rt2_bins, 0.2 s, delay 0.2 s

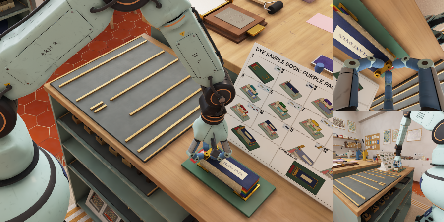R 405 -267 57, 0 -1 -100, -27 96 -1, 22, tips 0 -19 132, 17 10 132, -16 9 132. Base. Camera -174 -638 880, 53 48 -70, 70 -72 3

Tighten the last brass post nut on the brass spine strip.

0 128 128 127 127 128 137 215 128 128 128 128 128 128 128 128 128 128 128 128
